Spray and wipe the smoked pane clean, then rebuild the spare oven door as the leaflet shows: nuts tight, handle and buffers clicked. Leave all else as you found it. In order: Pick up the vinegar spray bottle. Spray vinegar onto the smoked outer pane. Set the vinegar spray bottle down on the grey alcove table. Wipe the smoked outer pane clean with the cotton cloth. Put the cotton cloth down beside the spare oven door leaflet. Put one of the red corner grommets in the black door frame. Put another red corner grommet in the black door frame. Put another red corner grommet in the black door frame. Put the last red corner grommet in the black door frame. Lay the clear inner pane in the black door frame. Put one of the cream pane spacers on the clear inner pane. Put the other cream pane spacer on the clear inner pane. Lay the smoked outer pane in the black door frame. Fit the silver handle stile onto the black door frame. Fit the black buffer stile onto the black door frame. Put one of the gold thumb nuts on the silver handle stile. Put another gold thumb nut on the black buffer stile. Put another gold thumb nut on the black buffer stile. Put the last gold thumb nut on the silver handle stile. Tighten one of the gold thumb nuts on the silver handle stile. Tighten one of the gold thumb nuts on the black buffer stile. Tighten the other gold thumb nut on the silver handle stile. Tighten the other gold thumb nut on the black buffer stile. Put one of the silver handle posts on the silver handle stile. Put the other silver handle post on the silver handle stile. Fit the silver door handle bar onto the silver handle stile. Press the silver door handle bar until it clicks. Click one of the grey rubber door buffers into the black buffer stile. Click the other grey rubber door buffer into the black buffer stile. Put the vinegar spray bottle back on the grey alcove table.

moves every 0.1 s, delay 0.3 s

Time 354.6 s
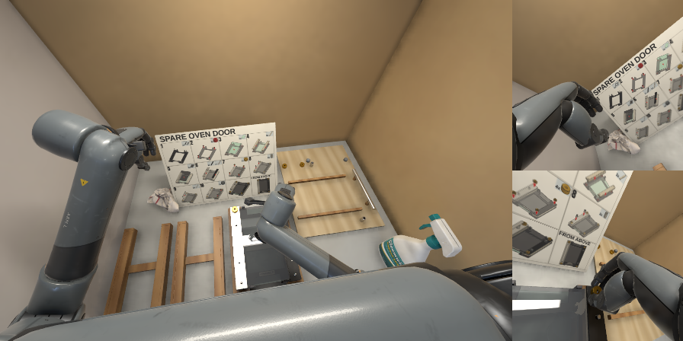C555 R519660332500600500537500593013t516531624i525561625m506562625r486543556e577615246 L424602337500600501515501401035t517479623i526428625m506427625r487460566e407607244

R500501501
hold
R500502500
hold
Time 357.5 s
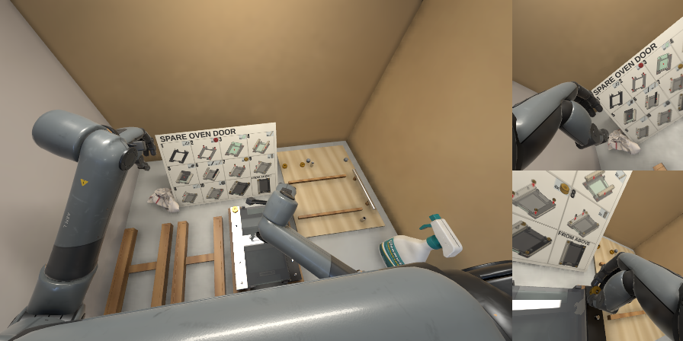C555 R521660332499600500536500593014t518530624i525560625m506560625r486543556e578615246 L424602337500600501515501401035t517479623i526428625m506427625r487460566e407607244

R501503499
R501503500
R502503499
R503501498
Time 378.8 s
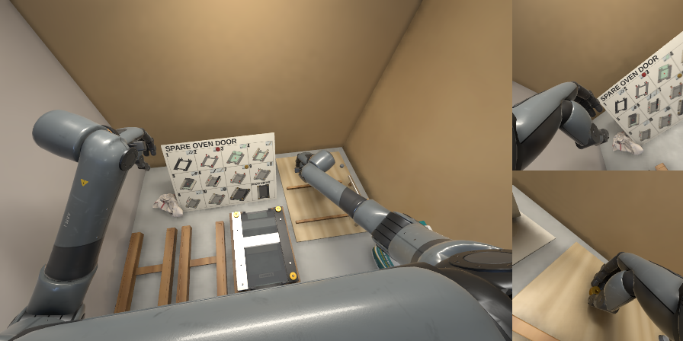C555 R551686388500600500485500599014t517531624i525561625m506562625r487540564e579604284 L424602337500600501515501401035t517479623i526428625m506427625r487460566e407607243

R500491501
R500479500r500500497
R500462500
R499449498
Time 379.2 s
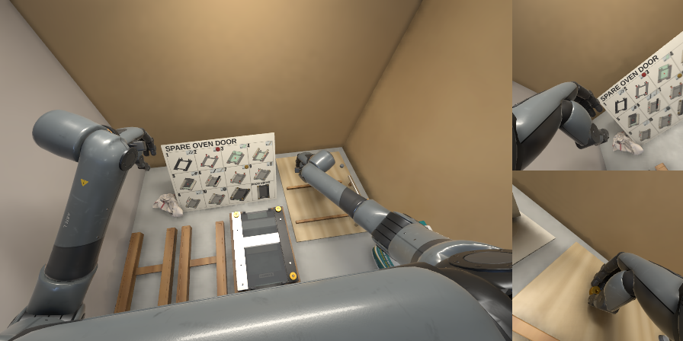C555 R551686388500600500485500599014t517531624i525561625m506562625r487540561e580604284 L424602337500600501515501401035t517479623i526428625m506427625r487460566e407607243

R493452488500497500500r500501498e527489491
R487464476499492500500e526491486
R479481462499487500500e523495478
R472493450500484500500r500502499e520497473
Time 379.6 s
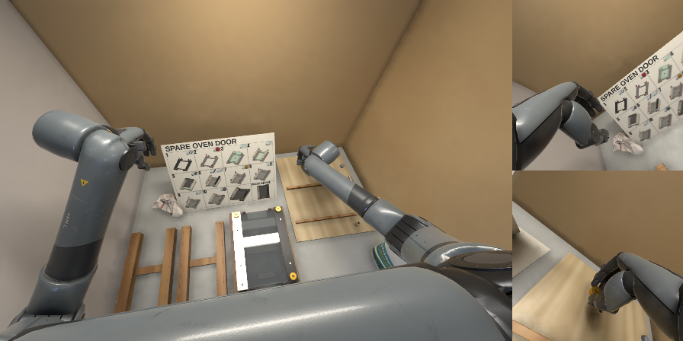C555 R551668387500600500485500599014t517531624i525561625m506562625r487540558e590601280 L424602337500600501515501401035t517479623i526428625m506427625r487460566e407607243

R469500444500482500500
R469500443499482501500
R469501443499482500500
R468501444499482500500
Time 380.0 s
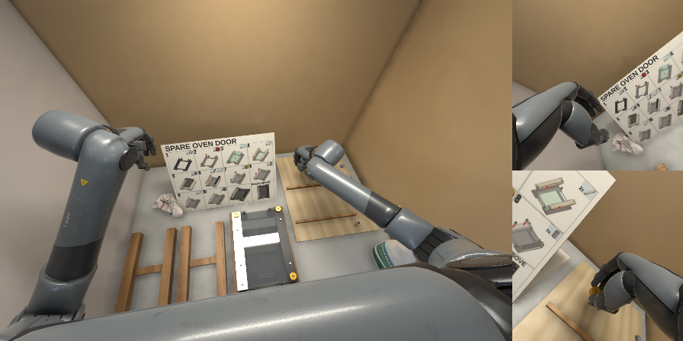C555 R541661369500600501466499594014t517531624i525561625m506562625r486542556e599599269 L424602337500600501515501401035t517479623i526428625m506427625r487460566e407607243

R468501444499482501500
R469500444499482501500
R469500444499482500500
R469500443499482500500
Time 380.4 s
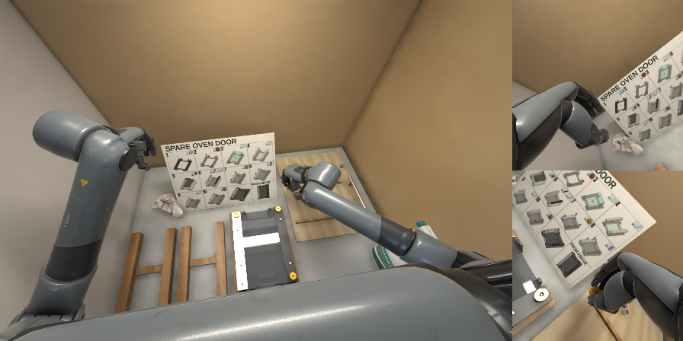C555 R528661344500600500442500581014t517531624i525561625m506562625r486543556e604598259 L424602337500600501515501401035t517479623i526428625m506427625r487460566e407607243

R470501443500482500500
R470501444500482500500
R469500445499483501500
R469500444499483501500
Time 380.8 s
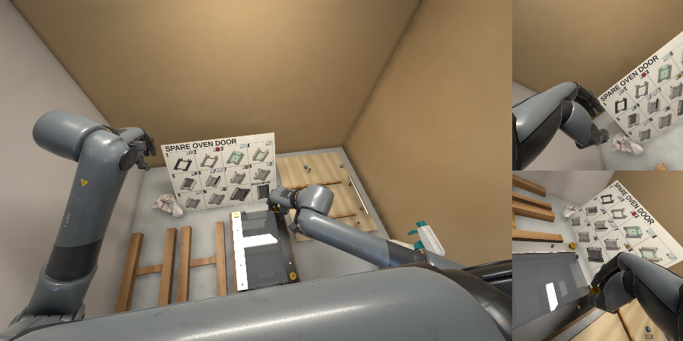C555 R515661319500600500422500563014t517531624i525561625m506562625r486543556e606597253 L424602337500600501515501401035t517479623i526428625m506427625r487460566e407607243

R470500445499482500500
R470500446499482500500
R474504452500484500500
R478509460500486501500
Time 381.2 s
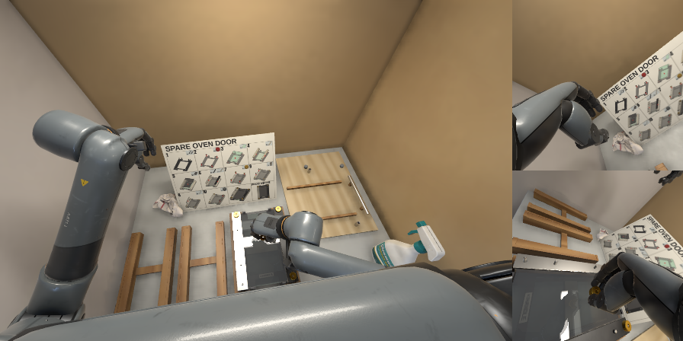C555 R502661294500600500408500540014t517531624i525561625m506562625r486543556e604599249 L424602337500600501515501401035t517479623i526428625m506427625r487460566e407607243

R484512470499489501500
R489511480499491500500
R494507489
hold
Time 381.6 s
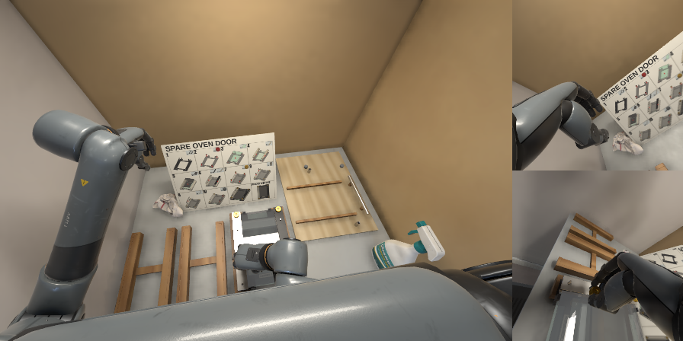C555 R491664275499600500402499518014t517531624i525561625m506562625r486543556e600603248 L424602337500600501515501401035t517479623i526428625m506427625r487460566e407607243

hold
hold
R500500499
R500501497
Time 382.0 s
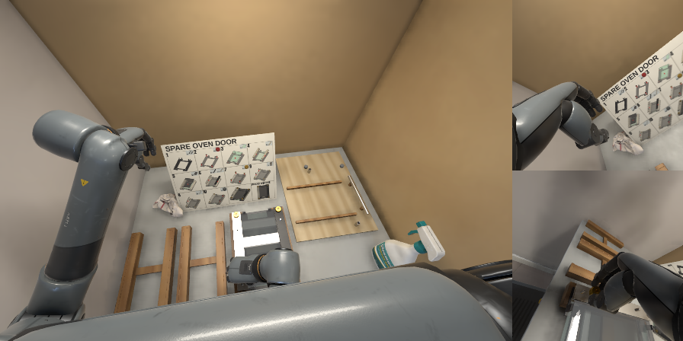C555 R489666270500600500401500512014t517531624i525561625m506562625r486543556e598604248 L424602337500600501515501401035t517479623i526428625m506427625r487460566e407607243

R500501496
R500501495
R500501495
R500501495
R499502495
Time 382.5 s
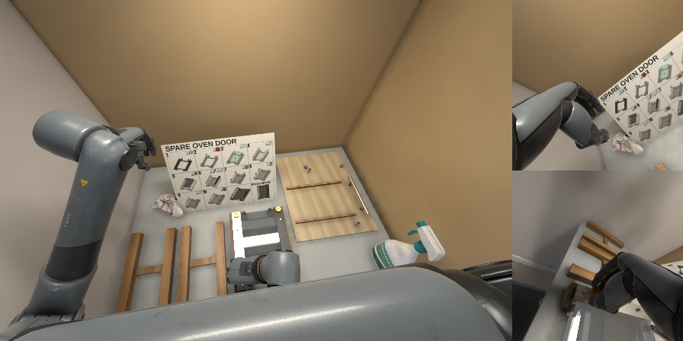C555 R489666269500600500401500512014t517531624i525561625m506562625r486543556e598604247 L424602337500600501515501401035t517479623i526428625m506427625r487460566e407607243

R499502496
R500502497
R500503497
R500504498
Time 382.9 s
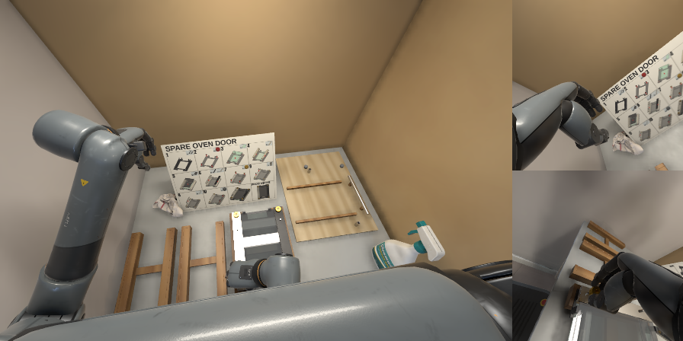C555 R488667267500600500401500512014t517531624i525561625m506562625r486543556e598604246 L424602337500600501515501401035t517479623i526428625m506427625r487460566e407607243

R499503499
R499503500
R500504500
R501505500
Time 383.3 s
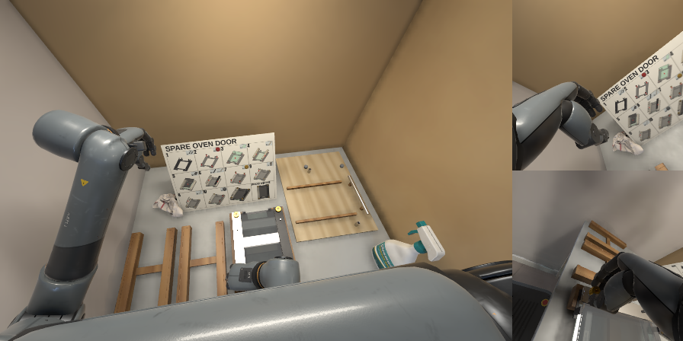C555 R488669266500600500401500512014t517531624i525561625m506562625r486543556e598604245 L424602337500600501515501401035t517479623i526428625m506427625r487460566e407607243

R501504500
R500504500
R500504500
R500503500
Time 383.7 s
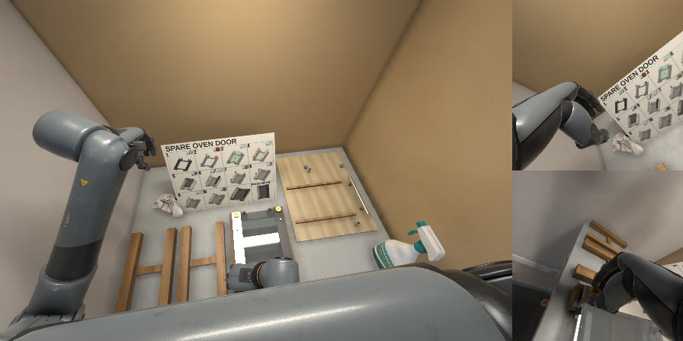C555 R488670266500600500401500512014t517531624i525561625m506562625r486543556e597605245 L424602337500600501515501401035t517479623i526428625m506427625r487460566e407607243

hold
hold
hold
hold
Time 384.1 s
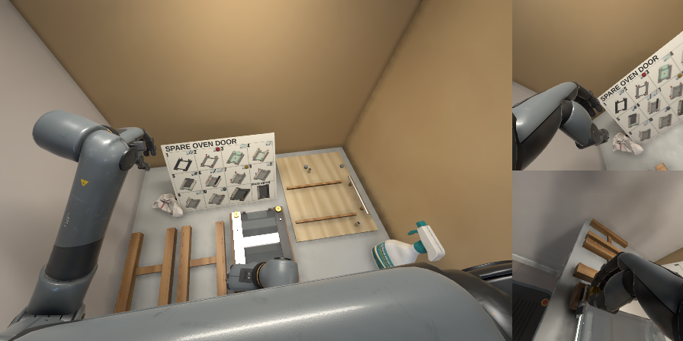C555 R488672266500600500401500512014t517531624i525561625m506562625r486543556e597605245 L424602337500600501515501401035t517479623i526428625m506427625r487460566e407607243

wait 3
Rt500509498i500495499
Rt500504499i500498499m500498499
Rt500499500i500501500m500501500
hold
Rt500498500i500502500m500502500
Rt500498500i500502500m500502500
Rt500496500i500504500m500504500
Rt501494500i501507500m500506500r500498504
Rt501496500r500497506
Rr500498507
Ri500501500r500499506
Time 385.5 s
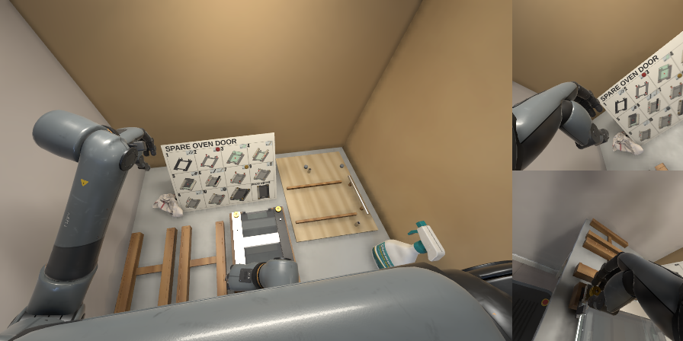C555 R488672266500600500401500512023t516527624i525565625m506566625r486543556e597605245 L424602337500600501515501401035t517479623i526428625m506427625r487460566e407607243

Rr500500505
hold
hold
hold
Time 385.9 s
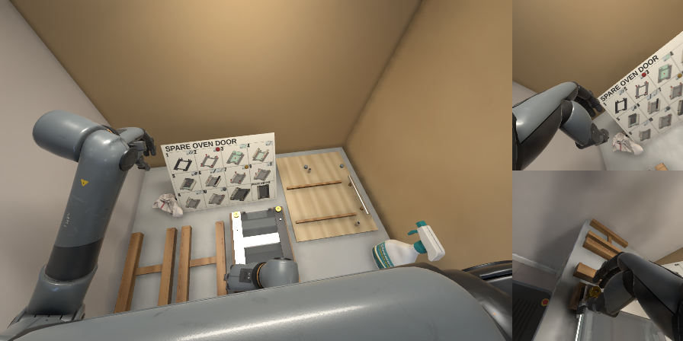C555 R488672266500600500401500512030t517524624i526570625m506570625r487540564e597605245 L424602337500600501515501401035t517479623i526428625m506427625r487460566e407607243

R500493500
R500484500
R500478499
R500478499
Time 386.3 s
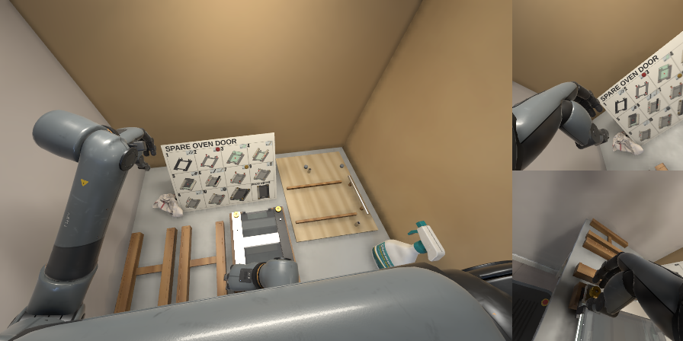C555 R488671266500600500401500512030t517523624i526570625m506570625r487540567e597605245 L424602337500600501515501401035t517479623i526428625m506427625r487460566e407607243

R500485500
R500494500
hold
hold
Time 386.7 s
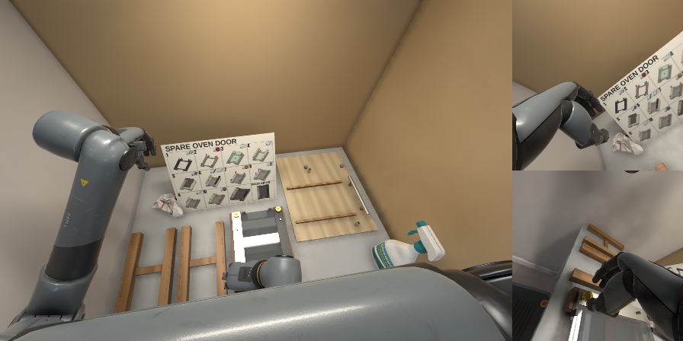C555 R488662266500600500401500512030t517523624i526570625m506570625r487540567e599604245 L424602337500600501515501401035t517479623i526428625m506427625r487460566e407607243

B499500500
B492500500
B480500500
B467500500
B457500500
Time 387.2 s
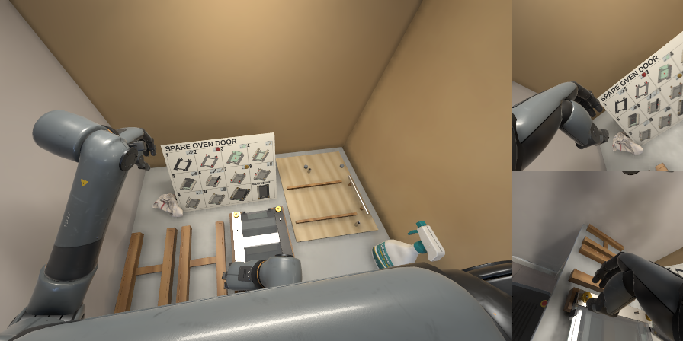C555 R488662266500600500401500512030t517523624i526570625m506570625r487540567e599604244 L424602337500600501515501401035t517479623i526428625m506427625r487460566e407607242

B448500500
B442500500
B438500500
B437500500
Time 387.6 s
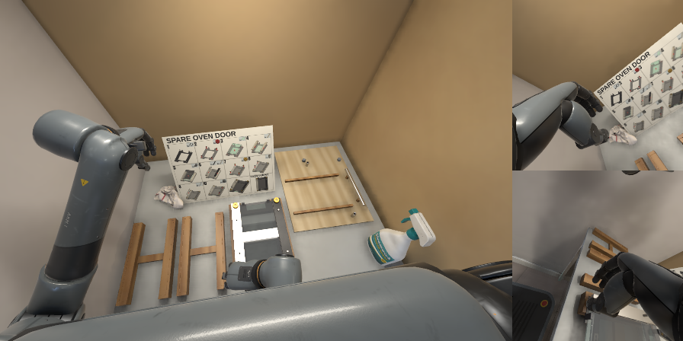C555 R488662266500600499401500512030t517523624i526570625m506570625r487540567e599604242 L424602337500600500515500401035t517479623i526428625m506427625r487460566e407607240

B438500500
B442500500
B449500500
B458500500
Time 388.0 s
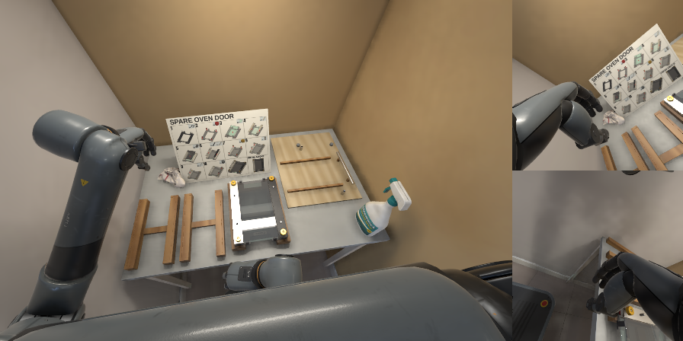C555 R488662266500600500401500512030t517523624i526570625m506570625r487540567e599604242 L424602337500600501515501401035t517479623i526428625m506427625r487460566e407607240

B469500500
B481500500
hold
hold
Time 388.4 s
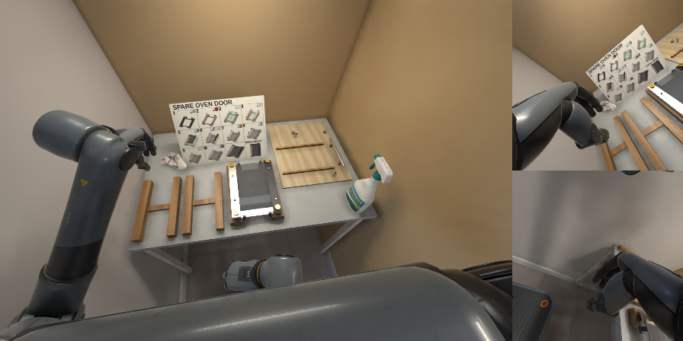C554 R488662267500600500401500512030t517523624i526570625m506570625r487540567e599604245 L424602338500600501515501401035t517479623i526428625m506427625r487460566e407607243

R500500504t500502500i500499500m500498500 L501503503i500501500 B500500500
R504496511500497500500i500498500 L508508501500499500500t500499500m500502500
R510492519500493500500 L517515497500497500500t500496500i500503500
R516491535500486500500 L528527497500495500500t500499500
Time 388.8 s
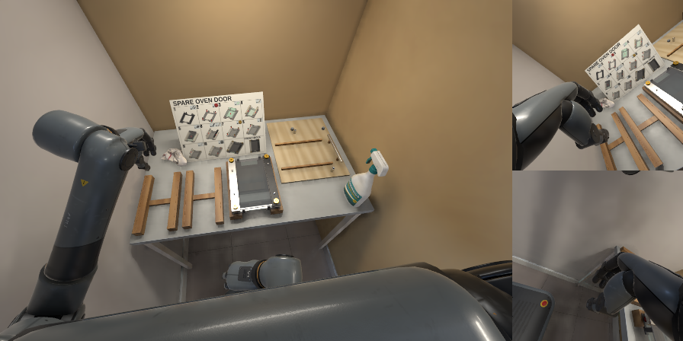C555 R488662266500600500401500512030t517523624i526570625m506570625r487540567e599604245 L424602337500600501515501401035t517479623i526428625m506427625r487460566e407607243

R521494551500479500500 L538538500500493500500
R524497559499474500500 L542544502500492500500t500496499i500503499m500503499r500500499
R525499561499472500500e503454572 L542545501500492500500t500501500i500501500m500501500r500500501
R525498561499471500500e494459560 L543545498500493500500t500497500i500502500m500502500r500500499
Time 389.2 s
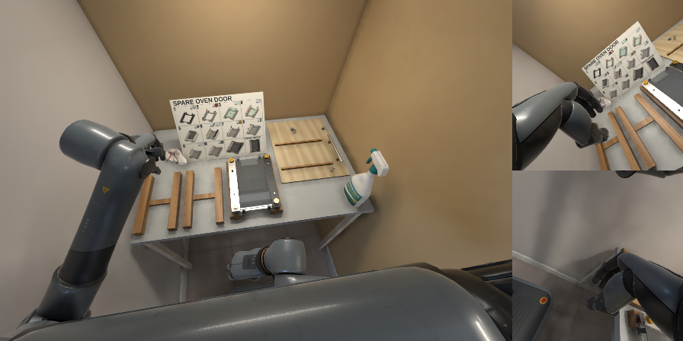C555 R493659278500600501400500496027t517525624i525569625m506569625r487540567e604596268 L433611337500600501520501402031t517477623i526431625m506429624r487460566e412611241

R525498560499471499500e487469548 L544544496500493500500t501494499i500503499m500503499r500500497
R525498561499471499500 L545544497500492499500t500500501i500499500m500501500r500500501
R525499561499470500500 L544545499500492499500t500500501i500500501r500500501
R524499561499470500500 L543545499500492500500i500498501r500500502
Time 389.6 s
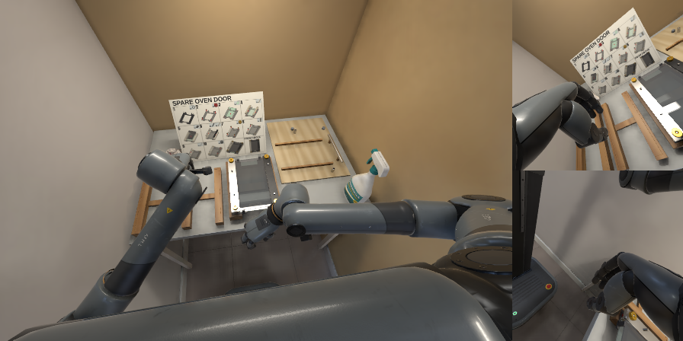C555 R504659303501600500411501455027t517525624i525568625m506569625r487540567e603578293 L452631336500600500532500405027t517475623i525432625m506431624r487460566e422615238

R523499557499472500500 L541542499500493500500e520502509
R518499544499478500500 L533532498500495500500e508499514
R512500530500484499500 L521522498500496499500e500498515
R507500515501491499500 L510511499e498499509
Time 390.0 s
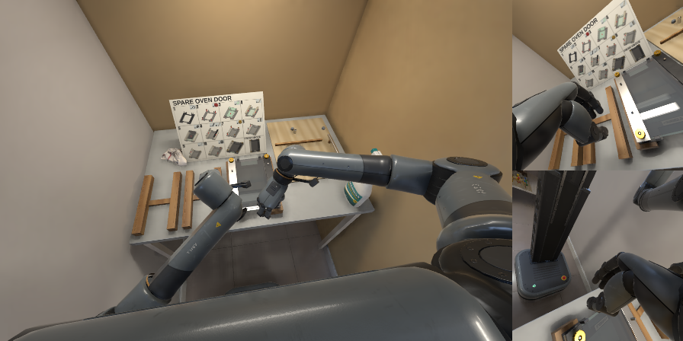C555 R515659330500600500439500421027t517525624i525568625m506569625r487540567e591575305 L471650336500600500543500410026t517474624i525432625m506432624r487460566e433617240

hold
R501500500
L500500499
hold
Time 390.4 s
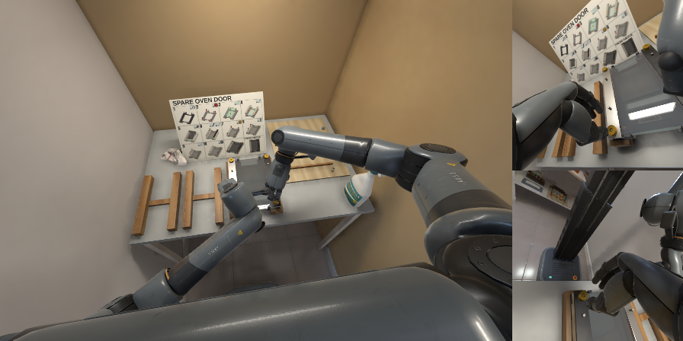C555 R520659341500600500456500410027t517525624i525568625m506569625r487540567e585575309 L480659336500600500548500412026t517474624i525432625m506432624r487460566e434617244

hold
hold
hold
R500500499
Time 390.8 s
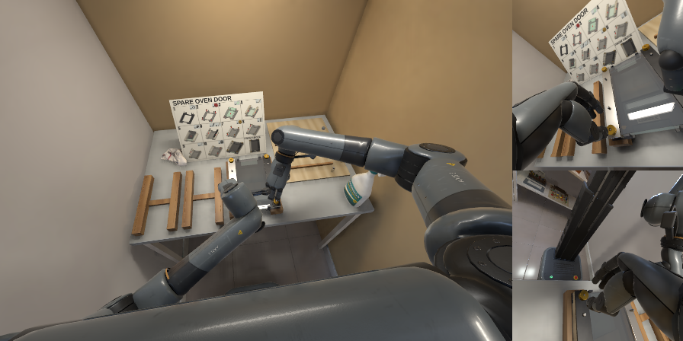C555 R520659341500600500456500410027t517525624i525568625m506569625r487540567e585575309 L480659336501600500548499412026t517474624i525432625m506432624r487460566e433617244

hold
hold
hold
R500508499 L499512498
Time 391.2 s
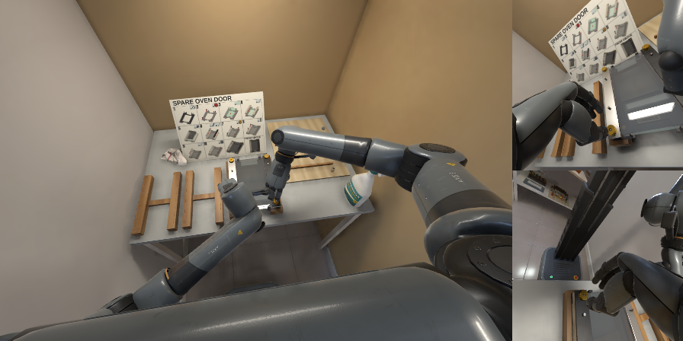C555 R520659341501600500456500410027t517525624i525568625m506569625r487540567e585575309 L480659336501600500548499412026t517474624i525432625m506432624r487460566e433617244

R500517498 L499524497501500501500
R500522498499500500500 L499527497
R500523499 L499523498
R500519500 L499518499
R500513500 L500513499
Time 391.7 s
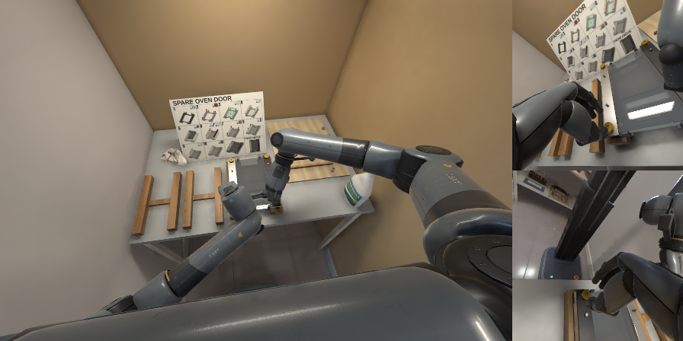C555 R520664341501600500456500410027t517525624i525568625m506569625r487540567e583578309 L479665335500600500548500412026t517474624i525432625m506432624r487460566e433617243

R500510499 L500507499
R500508499
R500505500
hold
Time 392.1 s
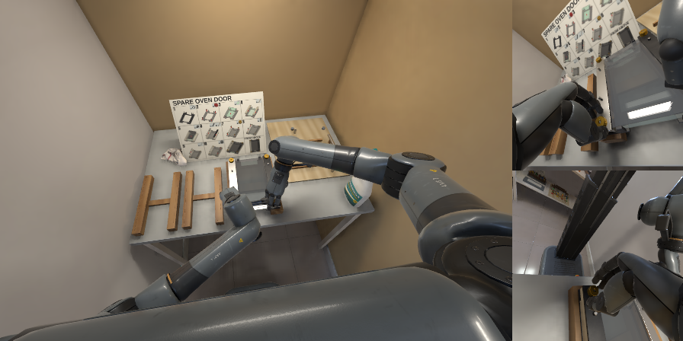C555 R520671340501600499456499410027t517525624i525568625m506569625r487540567e580581308 L479673335500600500548500412026t517474624i525432625m506432624r487460566e434617242

hold
hold
R499499498t500504500i500496500m500496500 L501499500t500496500i500504500m500502501
R497499497501502500500t500506500i499494500m500494500 L501499500500502500500t500494500i499506500m500504501
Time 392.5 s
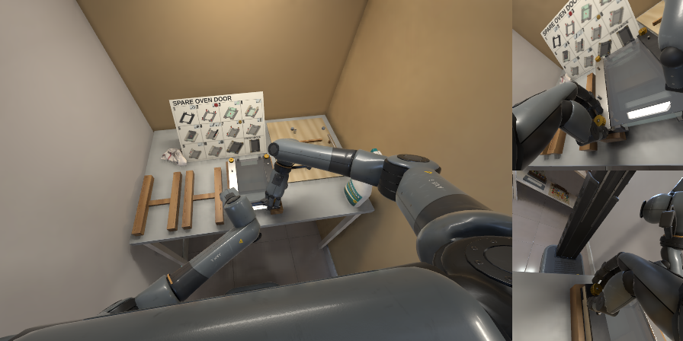C555 R520673340501600499456499410027t517525624i525568625m506568625r487540567e579582308 L479673335500600501548501412026t517474624i525432625m506432624r487460566e433617242

R498500497501511500500t500506500m500494500 L500499500500511499500t500494500i499506500m500505500
R499500499500523501500t500506500i499494500m500494500e520498491 L499500499500523499500t500497500i499506500m500506500e471494501
R500500499500538501500t500501499i500498499m500494499 L499500499500538500500t500500499i499506499m500506499
R500500499500546500500m500494499 L499500500500546500500t500497499i500502499m500501499
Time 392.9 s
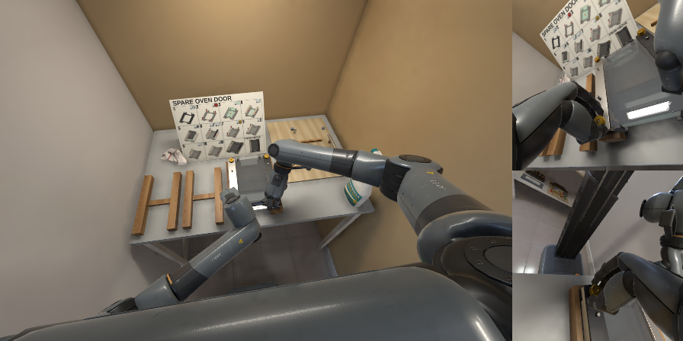C555 R519673339501600500449500414018t517529624i525564625m506563625r487540567e581582307 L479673335500600501541500409018t517470624i525437625m506435625r487460566e431617242

R500500500500496500500t501508498i500496499m500498499 L500500500500496500500t500489497i500504498m500502498r500500499e504501499
Rt502517496i499493499m500496498r500500498 Lt501481495i499508498m500504498r500500497
R500500501t502523493i499489497m500492496r500500497 Lt502478493i499511497m500508497
Rt502523493m500491496 Lt503480493i499511496m500510496r500500497
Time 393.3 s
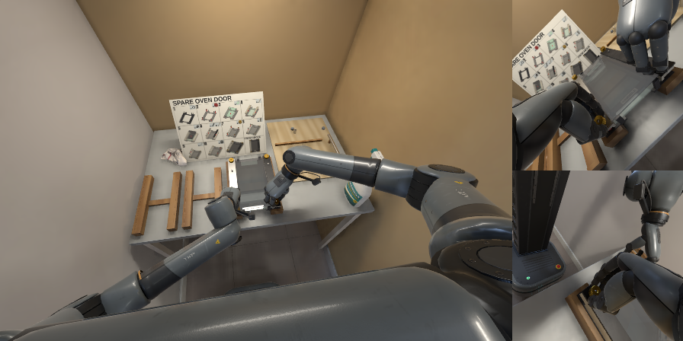C555 R519673340501600500424501435015t517529624i525562624m506560625r487540567e589582304 L479673335500600500510500400016t517470624i525438625m506439624r487460566e421614244

Ri499488496r500500497 Lt504479493r500500497
Rr500500497 Lt504482494i499509497m500507497r500500497
Rt502520493i499490496m500492496 Lt504486496i499507498m500506498r500500497
Rt502522493i499489497r500500497 Lr500500497
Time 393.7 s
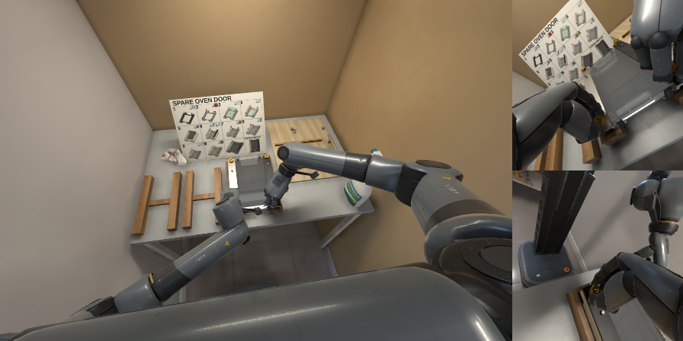C555 R519673340500600500430500428012t517531624i525562625m506559625r487540563e587582305 L479673335500600500519500402013t515468623i525439625m506439624r487460562e423615243

R499500500500508500500t502520493i499490497 L499500500500508499500t503483495i499508497m500506497
R499500499500519500500t501517495i499492498m500494497r500501497 L499500500500519499500t503481494i499509497m500507497r500499498
R500500499500531500500t502519494i499490497m500493497 L499500500500531500500t503479493i499511496m500508496
R500501499500541500500t502521493m500492496r500501498e530495479 L499500500500542500500r500499499e456475521
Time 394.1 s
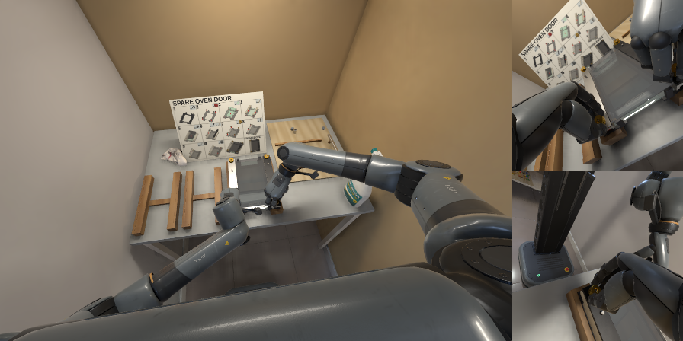C555 R519673340500600500427500432012t517531624i525562625m506559624r487540560e587582304 L479673334500600500514500401014t517469624i525439625m506439624r487460559e422614243

R500501499500546500500t503522492i499489496r500501498 L499500500500546499500r500499499
R500501499500545500500e526501472 L499500500500545499500t502480493r500499499
R499501499501543501500r500501499e520514464 L500500500500544499500
R499501498501542501500 L500500500499542500500
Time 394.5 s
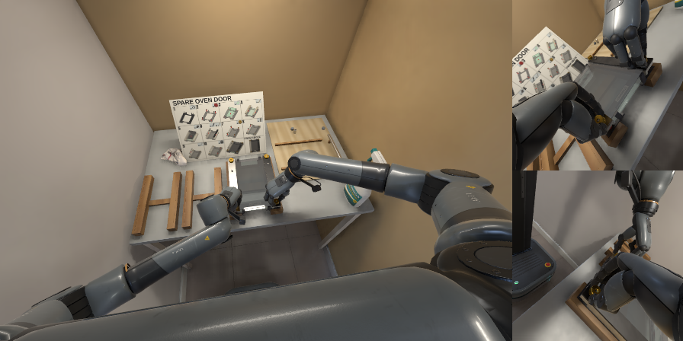C555 R519673340501600499402501482012t515531624i525561625m506559624r487542557e599580296 L479673335500600501458501409013t518468624i525439625m506440623r487459557e405605251

R498500498501539501500 L500500500499539500500
R498500498501534501500 L499500500499533499500
R498500499501529501500t506522493 L498500501499528500500e511455546
R498500499501527500500 L498500501500527501500e515475531
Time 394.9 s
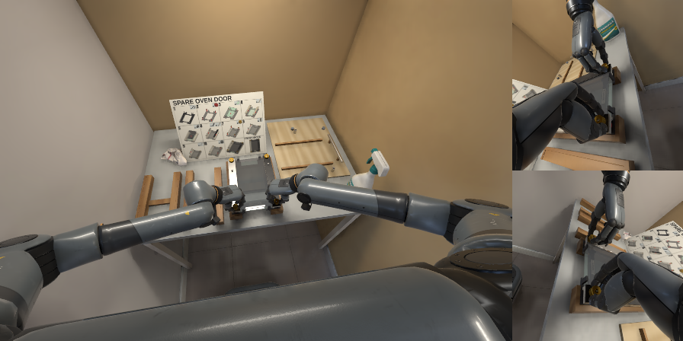C555 R519673339500600499410501543012t514531624i525561625m506559624r486543556e605589279 L479673334500600501412501452013t518469624i525439625m506440623r487458557e396584273

R498501499500530500500 L498500501500530501500e515498515
R498501498500534500500 L499500501499534500500e517514506
R498500498501537499500 L499500501499538499500
R497501499500542499500 L500500501499543500500
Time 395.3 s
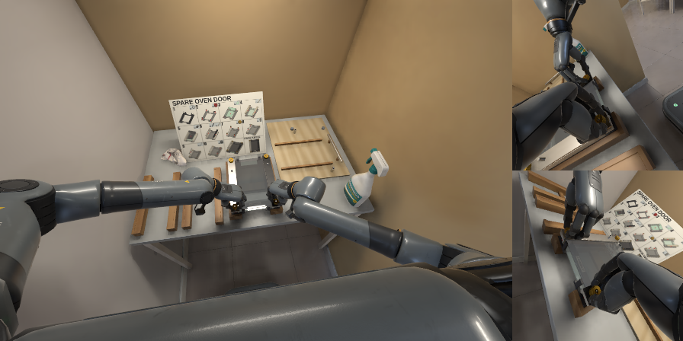C555 R518673340499600499437500578012t515531624i525561625m506559624r486543556e597603262 L479673335500600501400500493013t518468623i525438625m506440623r487458557e400573287

R497501499500545499500 L500500501499545500500
R497500499500538499500 L500500501499538500500t500481493m500507497r500499500
R497500499501528500500t506521493 L500500501500528500500
R497500499501515500500 L500500500500515501500
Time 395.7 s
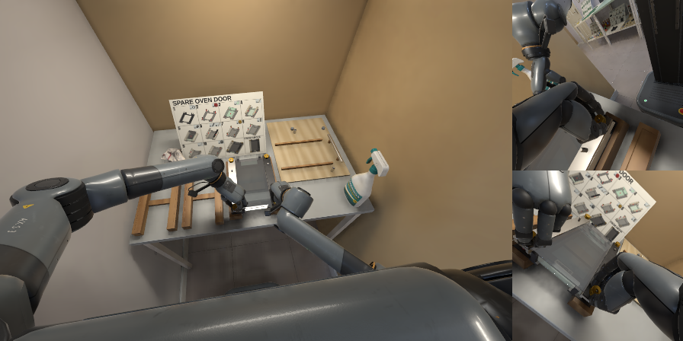C555 R518673340499600499493500600012t515532624i525561625m506559624r486543556e577615246 L479673335501600501415500552013t518468623i525438625m506440623r487458557e413578292

R497500499500505499500
hold
hold
R499500500500500500500
